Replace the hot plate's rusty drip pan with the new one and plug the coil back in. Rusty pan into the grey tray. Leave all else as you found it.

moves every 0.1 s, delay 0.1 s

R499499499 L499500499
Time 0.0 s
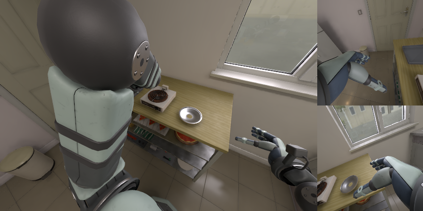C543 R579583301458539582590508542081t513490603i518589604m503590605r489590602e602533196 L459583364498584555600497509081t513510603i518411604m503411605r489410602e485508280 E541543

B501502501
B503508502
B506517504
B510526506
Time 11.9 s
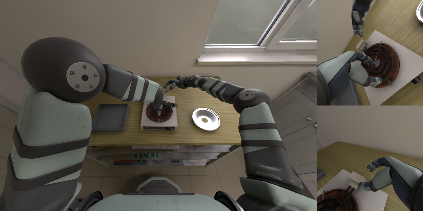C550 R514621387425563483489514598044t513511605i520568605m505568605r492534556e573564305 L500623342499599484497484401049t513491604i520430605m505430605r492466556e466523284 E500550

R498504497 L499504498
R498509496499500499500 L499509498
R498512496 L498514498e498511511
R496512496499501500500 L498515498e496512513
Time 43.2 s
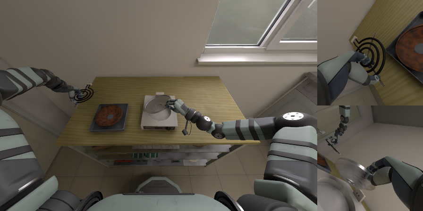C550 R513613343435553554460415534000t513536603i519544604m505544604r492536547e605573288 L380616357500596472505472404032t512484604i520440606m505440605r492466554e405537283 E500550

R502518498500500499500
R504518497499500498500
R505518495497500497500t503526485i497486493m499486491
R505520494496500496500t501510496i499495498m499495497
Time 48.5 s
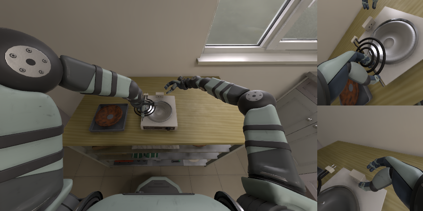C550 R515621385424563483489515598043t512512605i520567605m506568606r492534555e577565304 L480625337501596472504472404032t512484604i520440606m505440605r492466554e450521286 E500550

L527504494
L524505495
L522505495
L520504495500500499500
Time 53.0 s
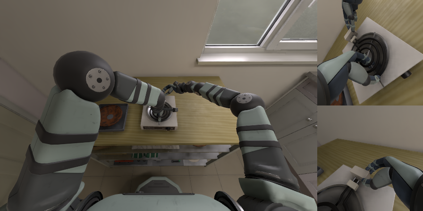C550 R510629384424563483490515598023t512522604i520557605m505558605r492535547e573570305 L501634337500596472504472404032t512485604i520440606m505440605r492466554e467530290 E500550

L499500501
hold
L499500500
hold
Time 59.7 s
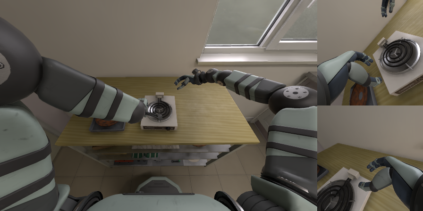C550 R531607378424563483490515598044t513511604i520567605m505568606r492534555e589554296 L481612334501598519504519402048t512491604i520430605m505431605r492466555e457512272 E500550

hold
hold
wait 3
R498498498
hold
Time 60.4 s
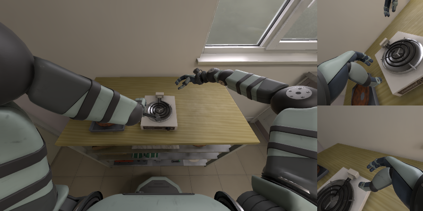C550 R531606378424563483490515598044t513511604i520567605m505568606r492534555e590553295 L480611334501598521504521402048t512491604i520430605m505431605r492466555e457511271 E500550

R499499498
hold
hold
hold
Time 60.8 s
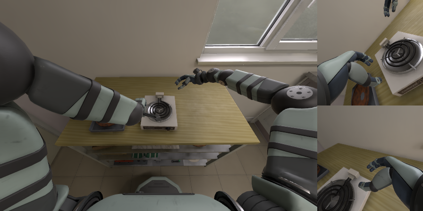C550 R531606378424563483490515598044t513511604i520567605m505568606r492534555e590553295 L480611334501598521504521402048t512491604i520430605m505431605r492466555e457511271 E500550

hold
hold
hold
hold
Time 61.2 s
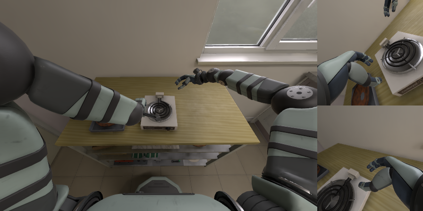C550 R531606378424563483490515598044t513511604i520567605m505568606r492534555e590553295 L480611334501598521504521402048t512491604i520430605m505431605r492466555e457511271 E500550

done
